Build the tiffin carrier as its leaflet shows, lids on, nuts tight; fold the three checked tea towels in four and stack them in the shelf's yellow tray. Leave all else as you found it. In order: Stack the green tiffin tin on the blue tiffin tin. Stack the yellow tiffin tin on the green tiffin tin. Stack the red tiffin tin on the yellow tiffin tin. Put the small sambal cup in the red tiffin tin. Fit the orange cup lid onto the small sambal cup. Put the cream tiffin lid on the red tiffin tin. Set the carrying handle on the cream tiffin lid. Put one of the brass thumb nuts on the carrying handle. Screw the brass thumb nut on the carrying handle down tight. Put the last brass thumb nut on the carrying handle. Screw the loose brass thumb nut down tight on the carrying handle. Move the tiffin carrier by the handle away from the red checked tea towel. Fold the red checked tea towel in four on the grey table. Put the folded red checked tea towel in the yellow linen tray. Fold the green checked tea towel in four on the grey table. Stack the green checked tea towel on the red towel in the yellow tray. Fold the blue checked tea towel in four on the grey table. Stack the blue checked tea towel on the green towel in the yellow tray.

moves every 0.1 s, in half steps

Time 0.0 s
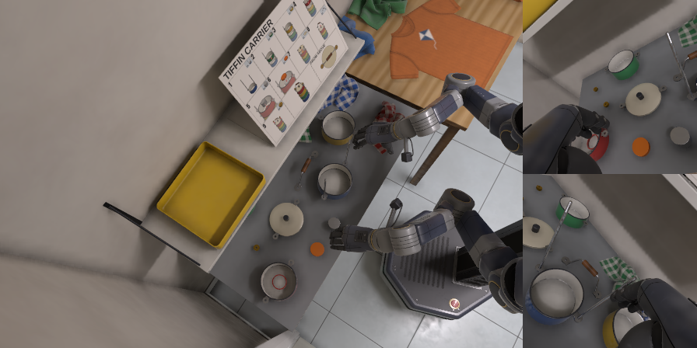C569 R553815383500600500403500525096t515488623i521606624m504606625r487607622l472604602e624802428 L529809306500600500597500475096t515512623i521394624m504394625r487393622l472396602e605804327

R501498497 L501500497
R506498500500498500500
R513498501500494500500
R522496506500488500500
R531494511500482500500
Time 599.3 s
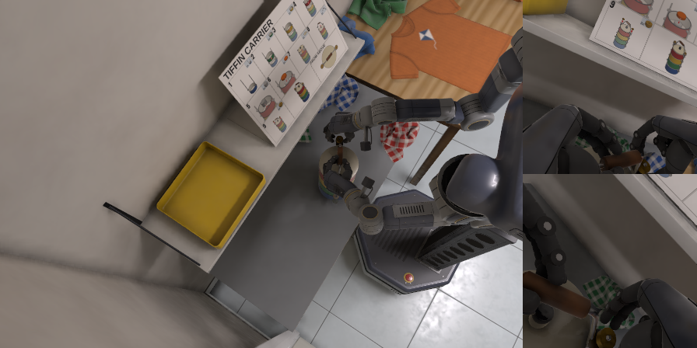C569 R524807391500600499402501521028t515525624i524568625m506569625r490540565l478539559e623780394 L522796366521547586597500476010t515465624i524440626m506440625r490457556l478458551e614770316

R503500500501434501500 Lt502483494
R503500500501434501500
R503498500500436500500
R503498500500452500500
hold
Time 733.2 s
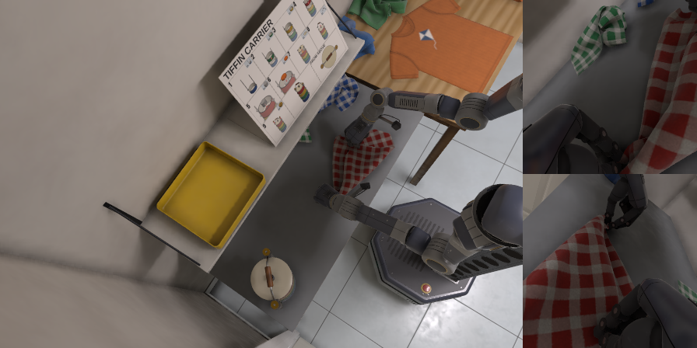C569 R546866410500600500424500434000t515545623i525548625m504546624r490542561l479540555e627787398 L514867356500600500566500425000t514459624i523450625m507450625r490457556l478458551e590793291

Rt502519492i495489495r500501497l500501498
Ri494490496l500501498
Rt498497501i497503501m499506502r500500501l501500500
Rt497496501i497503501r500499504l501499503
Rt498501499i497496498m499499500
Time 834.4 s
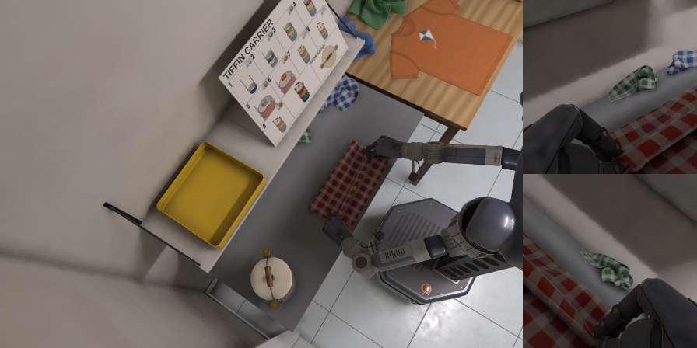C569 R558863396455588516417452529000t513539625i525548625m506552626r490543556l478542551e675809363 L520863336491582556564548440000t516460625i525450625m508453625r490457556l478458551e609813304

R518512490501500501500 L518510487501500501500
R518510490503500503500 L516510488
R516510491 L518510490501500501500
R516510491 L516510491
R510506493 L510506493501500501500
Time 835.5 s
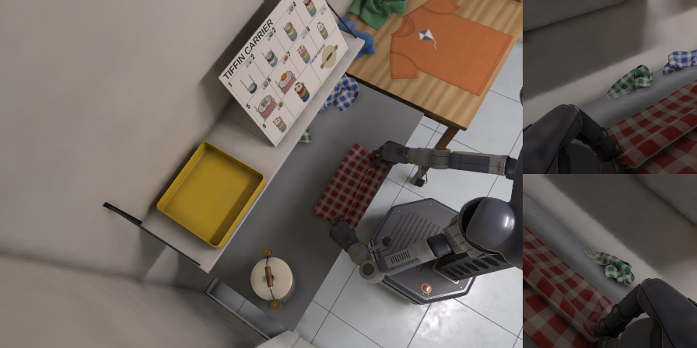C569 R563866392453587517418450528000t513539625i525548625m506553626r490543556l478542551e674804351 L525866332489581557563550440000t516460625i524450626m507453625r490457556l478458551e612813307

R503498497t503508497i498501500m500497498r500499504l500499503 L509500495t500492497i499502499m499499499r500501504l501502505
R499496501t502495499i500513501m501507499r500496507l501497506 L503498500t499504499i500491500m499489500r500503508l500501506
R496496501t502498500i499506500m500502500r500498508l501498507 L497496503t499500499i499496500m499494501r500501505l501502507
R494496503t501489500i499513499m500511500 L497496506t499508499i499487500m499486500
R496494501t500495500i499505499m500504500 L497496506t499504500i500496500m500495500r500500502
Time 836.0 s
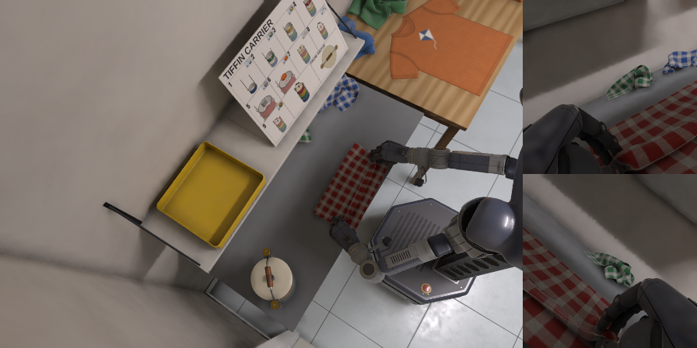C569 R563865393454587517418451528007t515536624i524558625m506558625r490540565l479539558e675805352 L525865332490581557563550440004t515462624i523443626m506444625r490459563l479461558e612812307

R497494503t500490500i500510500m500510500l500500501 L497494506t500511500i500490500m500489500l500500501
R500494508m500506500r500500501 L494494503t500504500i500498499m500497500r500500502
R508494515 L493494493t500507500i500494500m500494500r500500502
R516494521i500501500 L490492482
R520494522 L489492475r500501501
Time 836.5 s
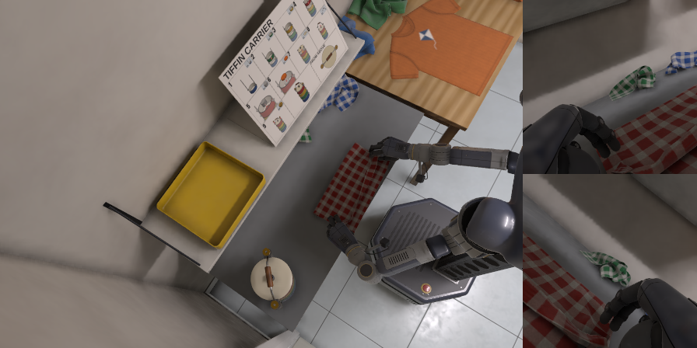C569 R564864397454587517418451528026t515527624i524567625m506567625r490540566l479539559e678806357 L522863331490581557563550440025t515473624i524433626m506433625r490459566l479461559e611813306

R521494524 L489494473
R521492524 L487494471
R521488524 L486488472
R522478521 L489476475
R519466518 L491464478
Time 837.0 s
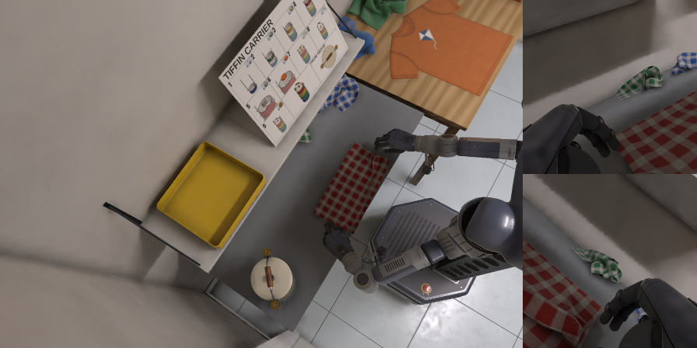C569 R569861402453587517418450528026t515526624i524567625m506567625r490540566l479539559e685806366 L519860324490581557563550440026t515474624i524433626m506433625r490460566l479461559e606814304

R513456515e537494559 L495456483
R511452512e531492558 L496452487
R508458509500500503500e523492544 L496458490
R507470505e515494529 L496470493
R504484502500500500500e508496515 L499484496
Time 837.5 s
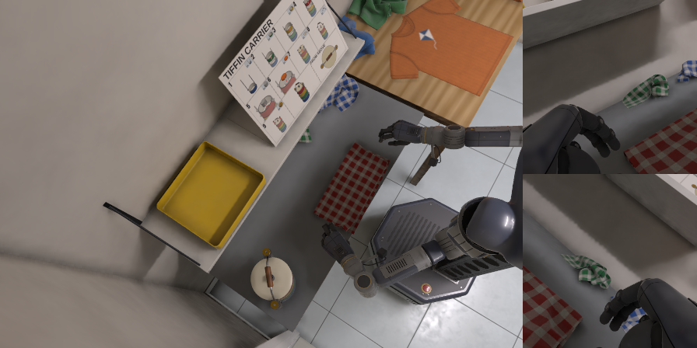C569 R572849406453586517418450528026t515526624i524567625m506567625r490540566l479539559e693804379 L517849321490581557563550440026t515474624i524433626m506433625r490460566l479461559e606815303

R501494499
hold
hold
L503500506497504500500i500499500m500499500
L505500512494510503500t500502500i500498500m500498500
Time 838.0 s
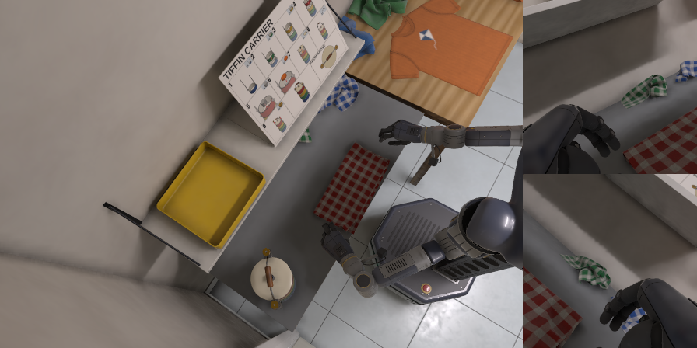C569 R572849405453587517418450528026t515526624i524567625m506567625r490540566l479539559e693804380 L517849321491582557562549439026t515474624i524433626m506433625r490460566l479461559e605814303

L507498520491514502500
L510498526489518502500t500503500i500497500m500497500
L513500532486520502500m500498500
L514500533484522503500t500503500i500497500m500497500
L512500535484524503500
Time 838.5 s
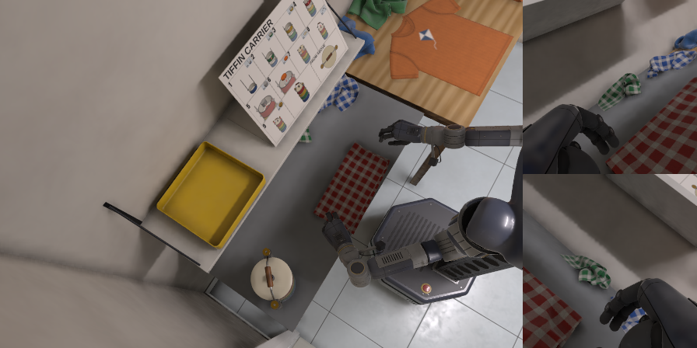C569 R572849405453587517418450528026t515526624i524567625m506567625r490540566l479539559e693804380 L520850329498589546547542422034t515477624i524429626m506428625r490460566l479461559e605815301

L512500535486524502500t500503500i500497500m500497500
L514500533487522504500
L514500533486522505500t501503500i500497500m500497500
L514500533484524503500
L514498536486524502500t500503500i500498500m500498500
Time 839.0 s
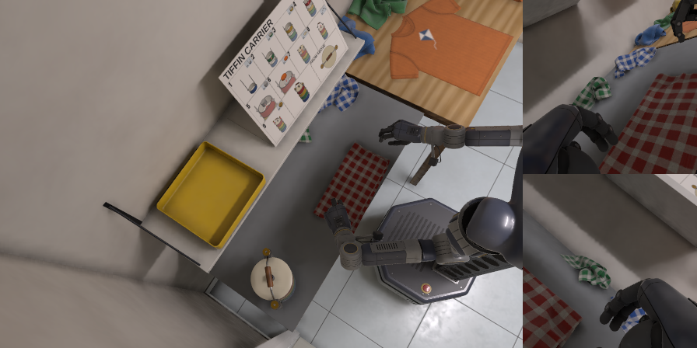C569 R572849405453587517418450528026t515526624i524567625m506567625r490540566l479539559e693804380 L524850337504594534529532410041t515481624i524425626m506425625r490460566l479461559e602815298

L512500535487522504500t500502500
L514502533487522504500t500502500i500498500m500498500
L515504532487522504500i500499500m500499500
L517504531488524505500t500501500m500499500
L515504529491524505500t500501500
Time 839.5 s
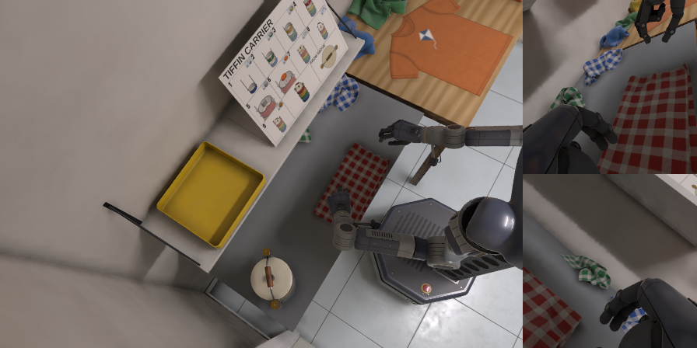C569 R572849406453587517418450528026t515526624i524567625m506567625r490540566l479539559e693804380 L528851347506598520505519402045t515483624i524423626m506423625r490460566l479461559e596816295

L515506529493522504500
L515508529493522504500
L516510526494522505500
L516508526494522505500
L516508526494522505500e472498487
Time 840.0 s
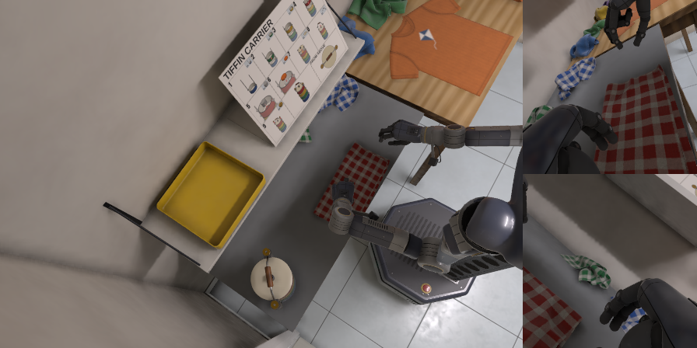C569 R572849406453587517418450528026t515526624i524567625m506567625r490540566l479539559e693804380 L532854355506599512483512402046t515483624i524423626m506423625r490460566l479461559e590815293

L516508526494522505500e470498487
L516508526494522503500e471498494
L517508528494522503500e469496498
L514510528494522505500
L516510526494522505500
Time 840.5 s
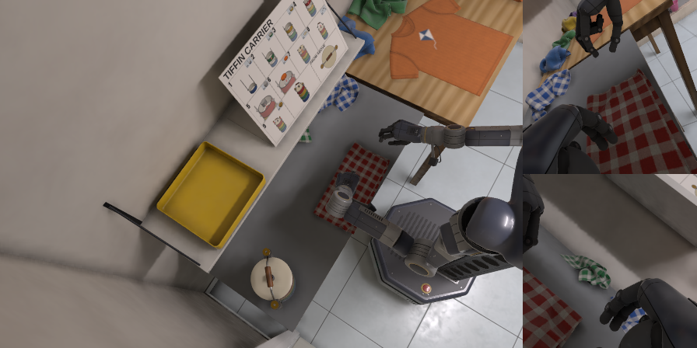C569 R572849406453587517418450528026t515526624i524567625m506567625r490540566l479539559e693804380 L535857362503600504462505408046t515483624i524423626m506423625r490460566l479461559e582814291

L516508526494522505500
L516512526496522504500
L516518523496520504500
L509526513497512503500
L504530504
